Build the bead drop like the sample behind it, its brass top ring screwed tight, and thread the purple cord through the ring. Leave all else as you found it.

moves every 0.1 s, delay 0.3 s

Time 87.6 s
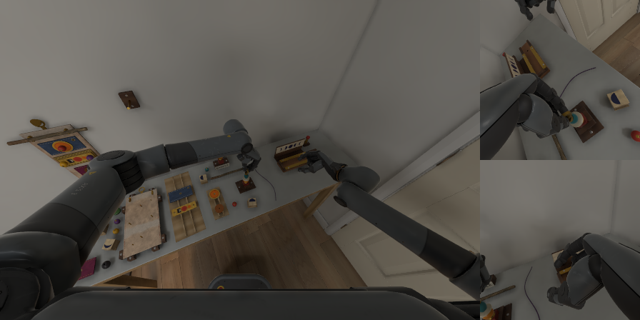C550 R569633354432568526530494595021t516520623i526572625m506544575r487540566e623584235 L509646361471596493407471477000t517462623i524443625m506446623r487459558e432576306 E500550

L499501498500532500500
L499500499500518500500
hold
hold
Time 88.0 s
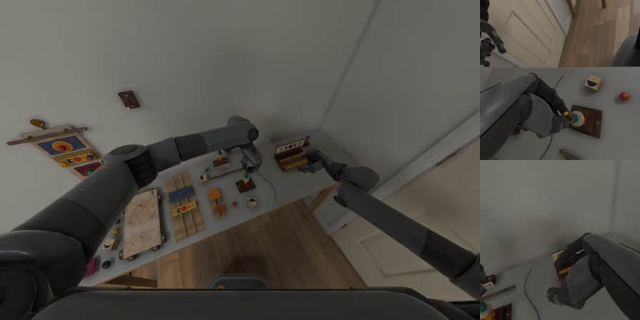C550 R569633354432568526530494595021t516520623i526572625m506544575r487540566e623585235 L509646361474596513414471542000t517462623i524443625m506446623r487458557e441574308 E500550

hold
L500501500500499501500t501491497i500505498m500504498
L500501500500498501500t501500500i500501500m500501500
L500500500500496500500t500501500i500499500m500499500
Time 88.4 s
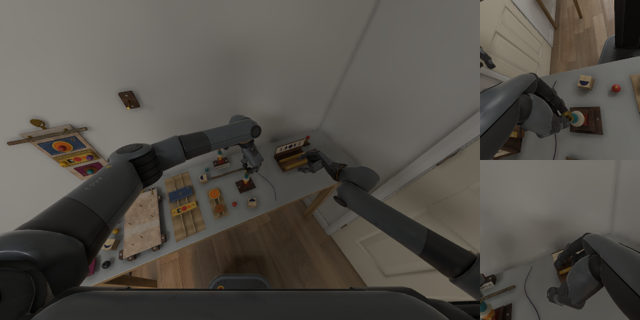C550 R569633354432568526530494595021t516520623i526572625m506544575r487540566e623584235 L509645361477596517422471555000t517462623i524444625m506446623r487458557e443574308 E500550

L500500500500493500500t500501500i500498500m500498500
L500498501500485500500t500501500i500497500m500497500e491498499
L500495502500475500500t500502500i500497500m500497500
L499493502499463500500t500508499i501493500m500492500r500501503
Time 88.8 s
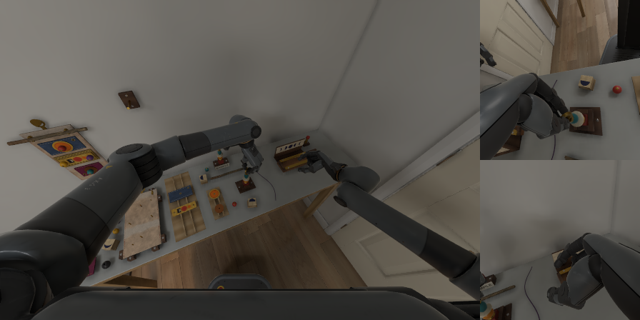C550 R569633354432568526530494595021t516520623i526572625m506544575r487540566e623584235 L509645361475596516419471552004t517464624i524443625m506445624r487458557e443574308 E500550

L499493502499454500500t500507499r500501505
L499493502499449500500t500505500m500494501r500502506
L499495502499448500500r500501506e481501495
L498497502499448500500
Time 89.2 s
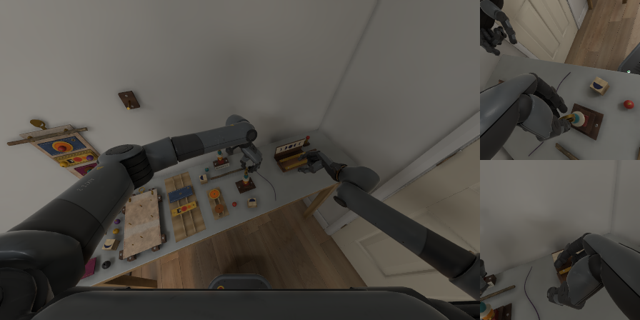C550 R569633354432568526530494595021t516520623i526572625m506544575r487540566e623585235 L509644361471596504405470512014t517468624i525438624m506439624r487459559e437574308 E500550

L498499501499448500500r500500503
L498501500499448500500
L498500501499448499500
L498500501499448499500
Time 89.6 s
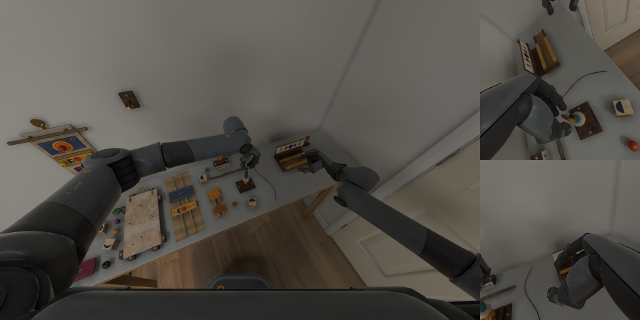C550 R569633354432568526530494595021t516520623i526572625m506544575r487540566e623585235 L509642362476595482424470443020t517472624i525435625m506435625r487460565e430575306 E500550

L497500500499448500500e510511497
L497502500499447501500
L498504499499447501500
L498506498498448500500e522513498
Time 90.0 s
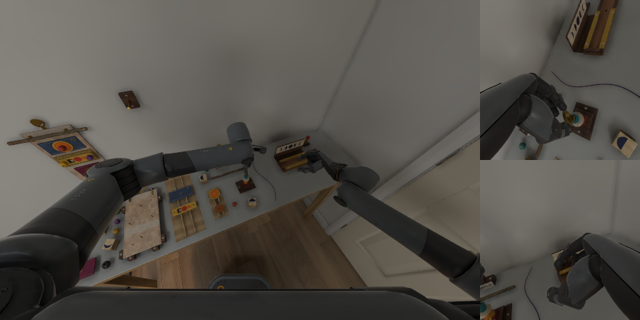C550 R569633354432568526530494595021t516520623i526572625m506544575r487540566e623584235 L508642361496596471484471406020t517472624i525435625m506435625r487460567e429581303 E500550

L498507498499449500500
L499507499499458500500
L500506498499468500500
L500504499499482501500
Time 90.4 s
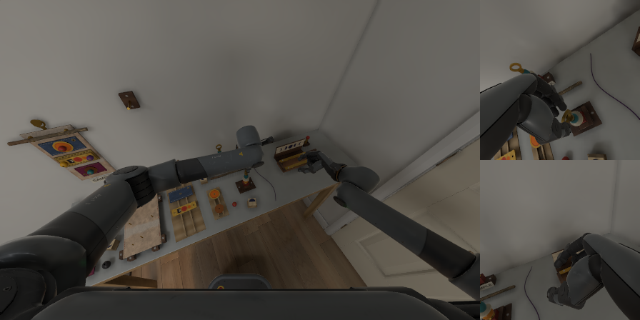C550 R569633354432568526530494595021t516520623i526572625m506544575r487540566e623585235 L508644361517595476555470422020t517472624i525435625m506435625r487460567e436586302 E500550

hold
hold
hold
L499500500500501500500t500496500i500502500m500503500
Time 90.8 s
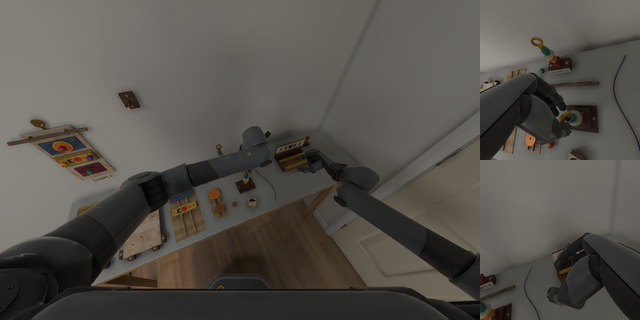C550 R569633354432568526530494595021t516520623i526572625m506544575r487540566e623585235 L508646361525596484581471449020t517472624i525435625m506435625r487460567e444590300 E500550

L498500500501502499500t500494500i500504500m500505500
L499500500501503499500i500505500m500505500
L500500499500504500500t500495500i500505500m500505500
L500500500500506500500t500495500i500505500m500505500
L500500500500509500500t500495500i500505500m500505500
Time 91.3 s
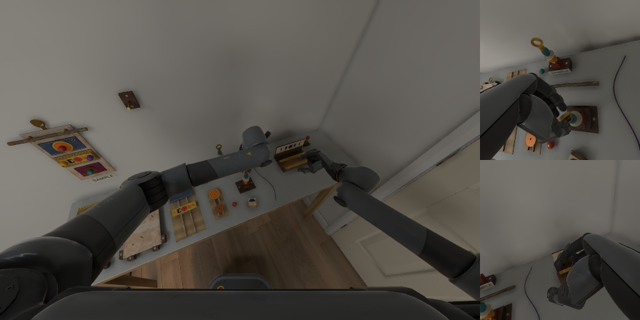C550 R569633354432568526530494595021t516520623i526572625m506544575r487540566e623585235 L507646361525596484580471448015t517469624i525436625m506438625r487460567e443590300 E500550

L500500501500516500500t500495500i500505500m500505500
L501500501501525500500t500498499i500501499m500501499e487492504
L501500501501537500500t501491497i500504498m500502498r500500499
L502500501501547500500t502484494i499507497m500505497r500500497
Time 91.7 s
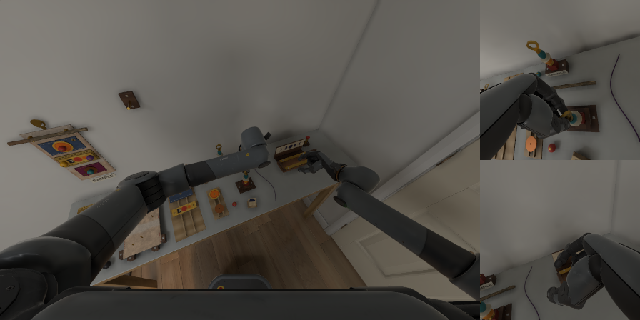C550 R569633354432568526530494595021t516520623i526572625m506544575r487540566e623585235 L507646361523596482575471441005t517464624i525442625m506444625r487460567e442590300 E500550

L502500501501550500500t502481493i499510497m500507497
L503499501501551499500r500500497e482486504
L503499500501551499500m500508496r500500497
L503499500501551500500r500500497
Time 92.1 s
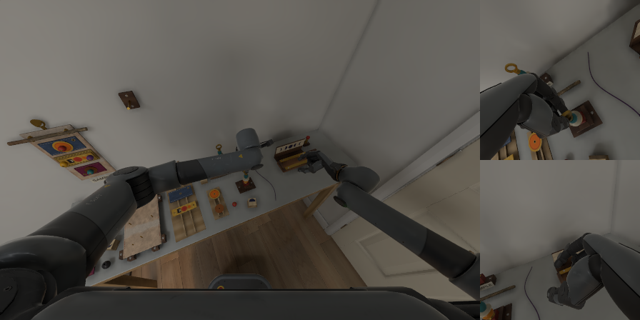C550 R569633354432568526530494595021t516520623i526572625m506544575r487540566e623585235 L508646361511596473536471411001t517462624i524442624m506445624r487460565e435586301 E500550

L503500499501551500500i499509496r500500497
L502500499501551499500
L502500498501551499500m500507497r500499497
L502499498501551500500
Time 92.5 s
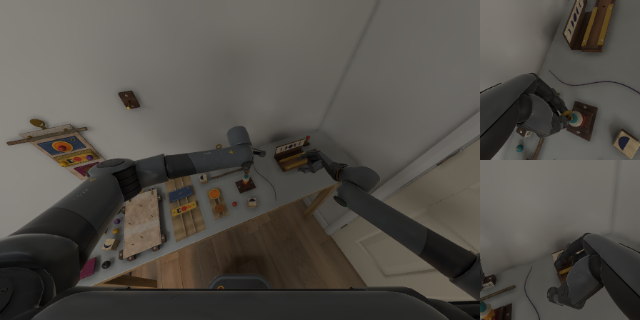C550 R569633354432568526530494595021t516520623i526572625m506544575r487540566e623584235 L508646361489596473465471411000t517461623i524443625m506446624r487460561e429580303 E500550

L501500497501551500500
L501500498501551500500t501483493r500499499
L501500497501552500500e521492507
L500500497501551500500
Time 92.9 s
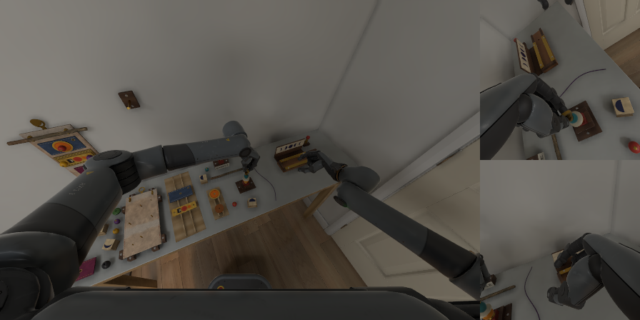C550 R569633354432568526530494595021t516520623i526572625m506544575r487540566e623584235 L509646361474596488413471460000t517461623i524443624m506446624r487459558e431576306 E500550

L499500498501542500500r500499499
L500500498501531500500
L500500499501518500500
hold
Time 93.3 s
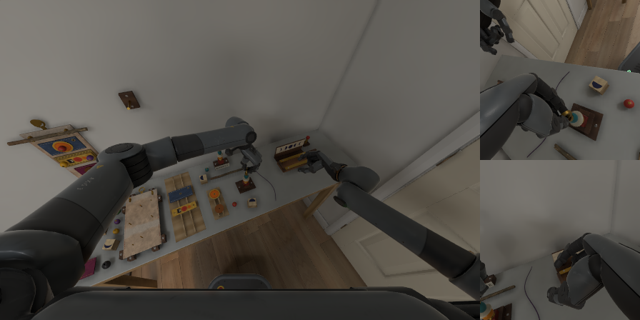C550 R569633354432568526530494595021t516520623i526572625m506544575r487540566e623585235 L509646361473596509409471530000t517461623i524444624m506446624r487458557e438573308 E500550

L499500500
hold
Lt501487495i500506498m500505497
L500500500500498501500t500496498i500502499m500502499
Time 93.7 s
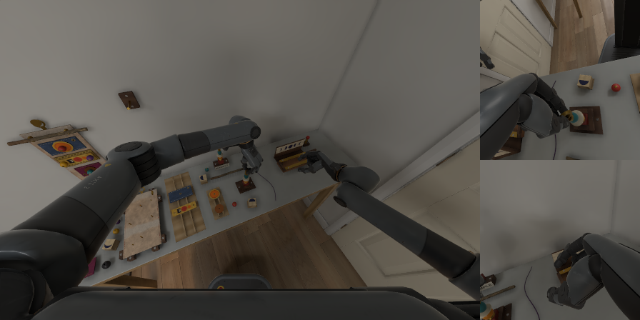C550 R569633354432568526530494595021t516520623i526572625m506544575r487540566e623585235 L509646361477596517422471555000t517461623i524444624m506446624r486457556e442573309 E500550

L500500500500496501500t500501500i500499500m500499500
L500500500500493500500t500501500m500499500
L500500501499488500500t500501500i500498500m500498500
L500497501499480500500t500501500i500497500m500498500
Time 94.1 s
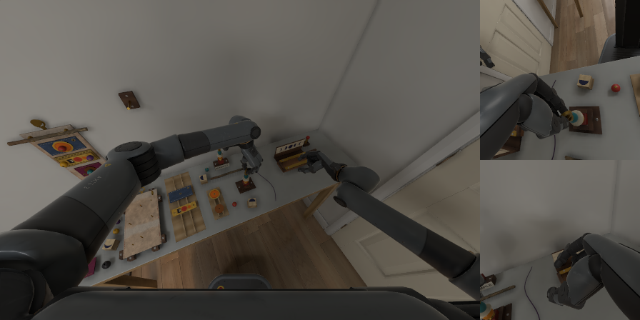C550 R569633354432568526530494595021t516520623i526572625m506544575r487540566e623585235 L509646361476596517421471553002t517462623i524443624m506445624r486457556e442573309 E500550

L500494501500471500500t500505500i501494500m500493500r500501502e483497499
L499493502500458500500t500508500i501494501m500491500r500501505e477496498
L499492502499448500500r500501505
L498494502498443499500t500504500m500497500r500501506
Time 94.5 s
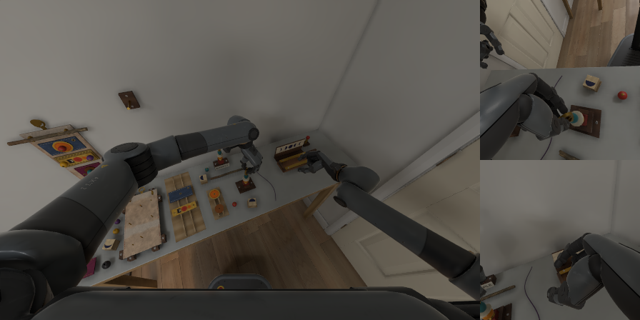C550 R569633354432568526530494595021t516520623i526572625m506544575r487540566e623585235 L509645361472596510411471534007t516465624i525441624m506442624r486457556e440573308 E500550

L498496502499442499500t500501500i500499500r500501505
L498498502499442500500r500501504
L498499501498441500500
L498500501498441499500r500500501
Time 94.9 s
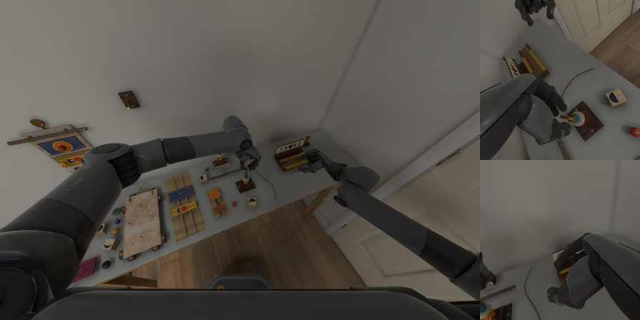C550 R569633354432568526530494595021t516520623i526572625m506544575r487540566e623584235 L508642362473596489412471462020t516472623i525436625m506434624r487459563e431572307 E500550

L497501500499442500500r500500501e506512496
L497502500499441500500
L498502500499441500500
L497505499498441500500e522515498
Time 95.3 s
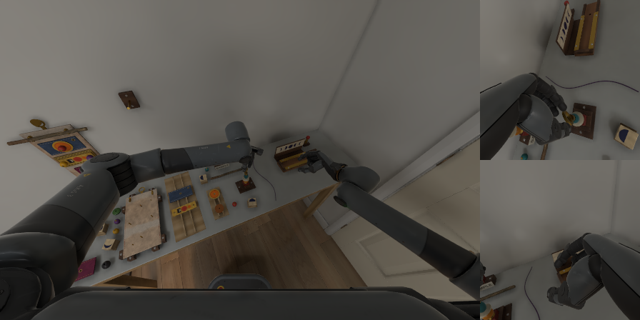C550 R569633354432568526530494595021t516520623i526572625m506544575r487540566e623584235 L508642361492596472472471409020t516472623i525435625m506435624r487460566e428577304 E500550

L498507498498443501500e525513498
L498508498499453501500e524512498
L499507498499465501500
L499505498499480500500
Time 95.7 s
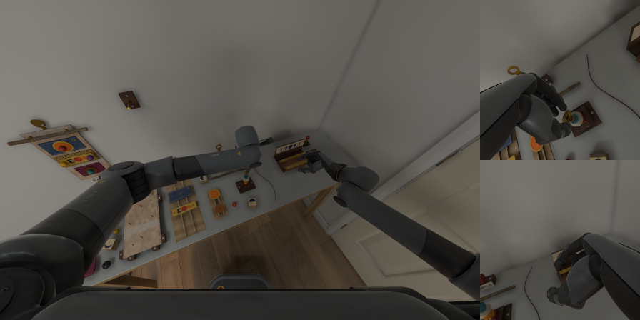C550 R569633354432568526530494595021t516520623i526572625m506544575r487540566e623585235 L507644361517595476552470420020t516472624i525435625m506435624r487460567e434583303 E500550

L500502499499493500500
L500500500
hold
Lt500497500i500503500m500502501
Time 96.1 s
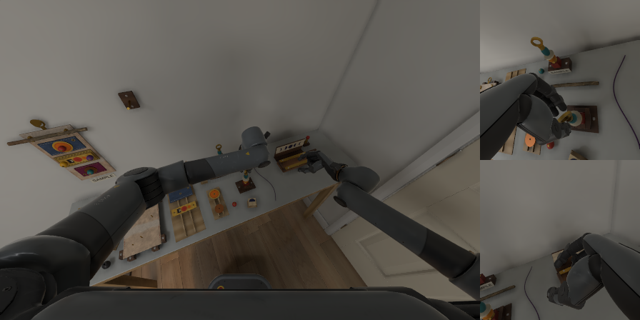C550 R569633354432568526530494595021t516520623i526572625m506544575r487540566e623585235 L507646361525596485581470449020t516472624i525435625m506435624r487460567e442588301 E500550

L501500500500501501500t500495500i500505500m500504501
L501500500500502501500i499505500m500504500
L500500500500503500500t500496500i499506500m500506500
L499500500501504500500t500496500i499506500m500506500
L500500500501506500500t500496500i499506500m500505500
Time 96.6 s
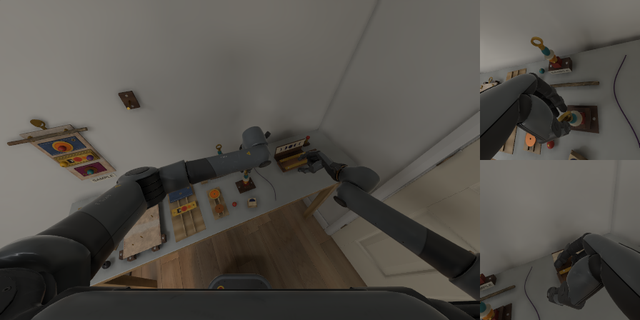C550 R569633354432568526530494595021t516520623i526572625m506544575r487540566e623585235 L508646361524596484581471448014t516469624i525438625m506437625r487460567e443587302 E500550

L500500500500508500500t500496500m500506500
L500500501500516500500t500501500i500501499m500506500
L501500501500526500500t501493498i500505498m500503498r500500499
L502500501500537500500t502486495i499508497m500503497r500500497e482489503
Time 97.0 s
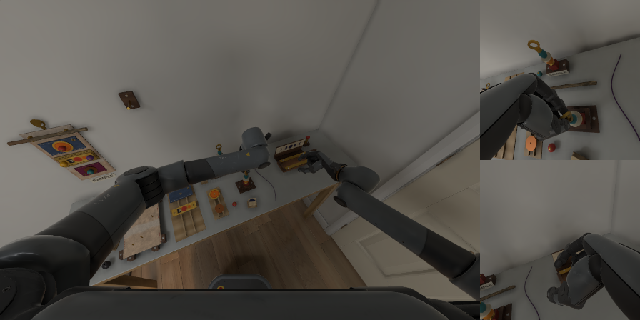C550 R569633354432568526530494595021t516520623i526572625m506544575r487540566e623585235 L508646361523596483577471442005t516465624i524444626m506444625r487460567e442587302 E500550

L502500501501546500500t502480492i499511496m500504496
L502499501501550499500t502482493r500500497
L502499500501551499500i499511496m500507497r500500497
L503499500501551500500r500500497e486485503
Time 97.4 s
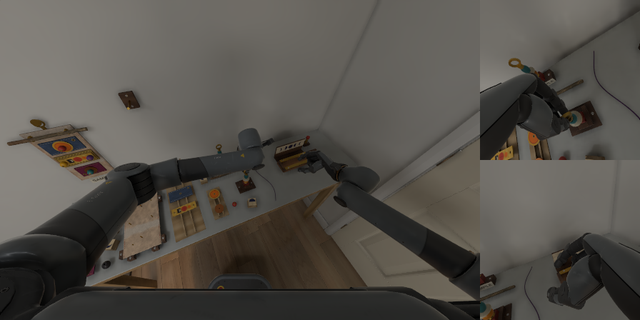C550 R569633354432568526530494595021t516520623i526572625m506544575r487540566e623585235 L508646361513596474545471415001t517464623i524445625m506446624r487460565e437585303 E500550

L503499500501551500500t501484494r500500497
L503499499500551500500
L502500499500551500500r500499497
L502500498501552499500
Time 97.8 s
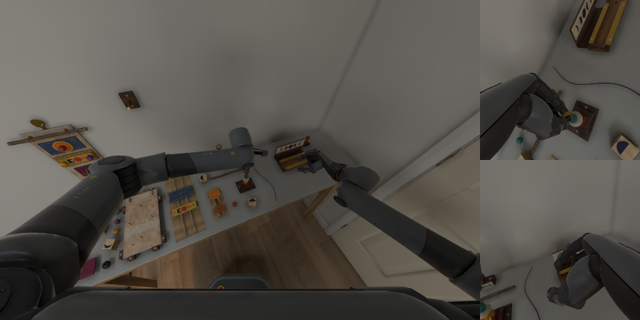C550 R569633354432568526530494595021t516520623i526572625m506544575r487540566e623585235 L508646361491596473474471408000t517463623i524445625m506446624r487460561e430579304 E500550

L501500498501551499500
L501500498501551500500r500499498
L501500498501552500500
L501500497500552501500
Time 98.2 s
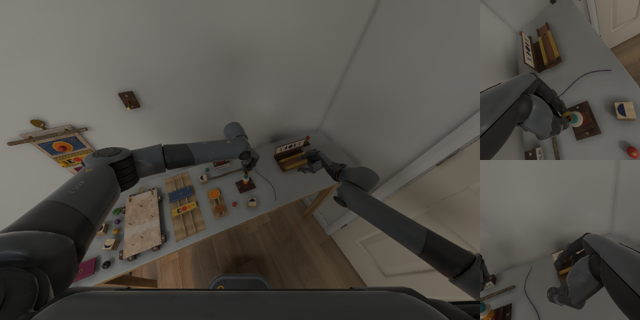C550 R569633354432568526530494595021t516520623i526572625m506544575r487540566e623585235 L509647361475596486418471451000t517463623i524446625m506446624r487459558e430574306 E500550

L501500497500550501500
L500500497501542500500
L499500498501531500500
L499500499500518500500
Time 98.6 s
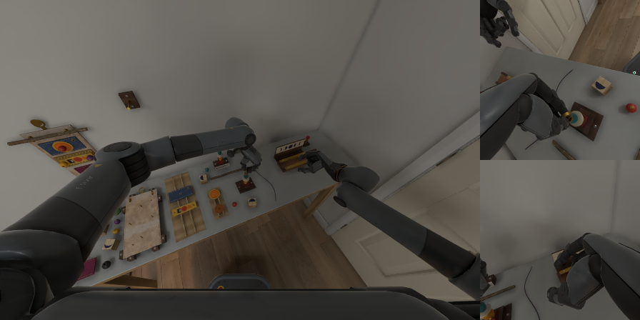C550 R569633354432568526530494595021t516520623i526572625m506544575r487540566e623585235 L509646361471595507407470521000t517463623i524446625m506446624r487458556e437572308 E500550

hold
hold
hold
L500500500500499501500t501492497i500505498m500503498
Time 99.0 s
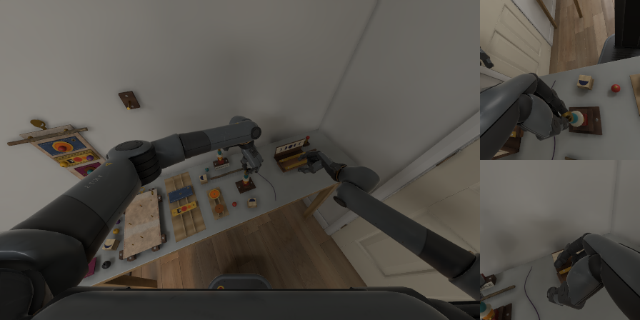C550 R569633354432568526530494595021t516520623i526572625m506544575r487540566e623585235 L509646361476596517422471555000t517463623i524446625m506446624r487458556e443572309 E500550

L500500500500498501500t501500500i500501500m500501500e500496501
L499500501500496500500t500501500i500499500m500499500
L499499501500493500500t500501500i500498500m500498500
L500497500500485500500t500501500i500497500m500497500
L500495501500475500500t500502500i500497500m500497500
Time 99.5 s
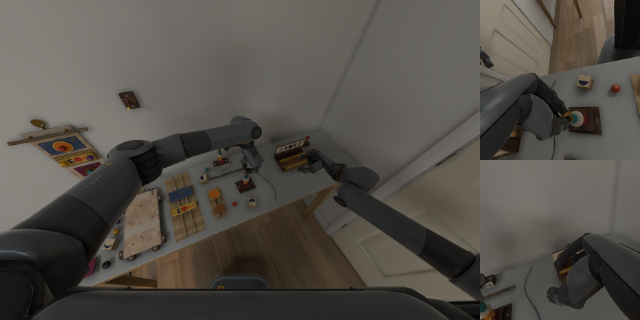C550 R569633354432568526530494595021t516520623i526572625m506544575r487540566e623585235 L509646361475596516421470554001t517464623i524446625m506446624r487458556e443571309 E500550

L499493502500462500500t500507500i501491500m500491500r500501504
L499493502499453500500m500492500r500501505e477497497
L499494502499449500500t500504500r500501505e478497496
L499495502499448500500r500501506e482499496
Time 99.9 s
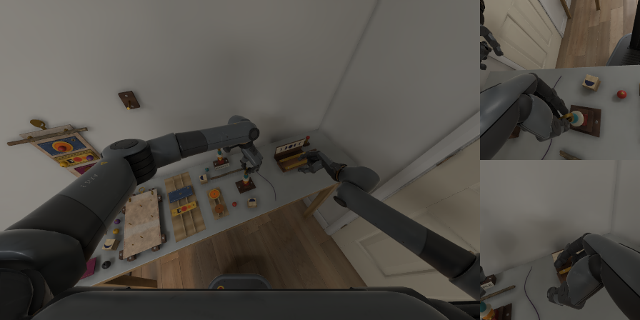C550 R569633354432568526530494595021t516520623i526572625m506544575r487540566e623585235 L509645361472595511411470535007t517466623i524443625m506443624r487458556e439571309 E500550

L499497501499448499500r500501505
L499499502500448499500r500500504
L498500501499448500500
L498500500499447500500
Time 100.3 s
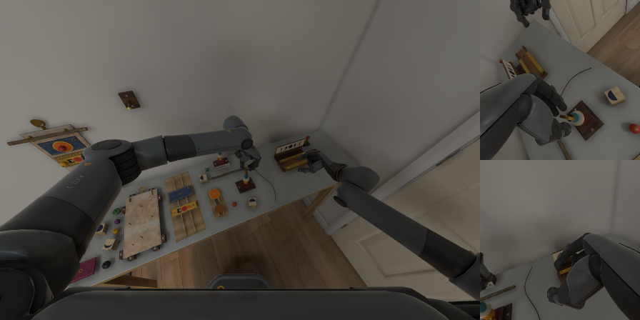C550 R569633354432568526530494595021t516520623i526572625m506544575r487540566e623585235 L508643361471595490411470467020t517472623i525435625m506435624r487460562e431570308 E500550

L498500500499447500500e504510497
L497500500499448500500
L497502500499448500500
L498504500499448500500e517513499
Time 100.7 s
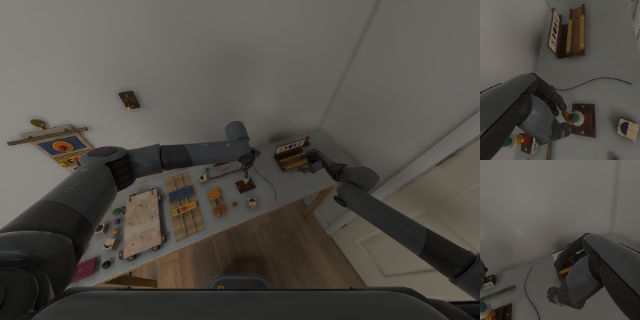C550 R569633354432568526530494595021t516520623i526572625m506544575r487540566e623585235 L508643361487596474459471414021t517472623i525435625m506435624r487460566e428574305 E500550

L498506499499448500500e520512499
L498506498499449501500
L499507498499457501500
L500507498500468500500
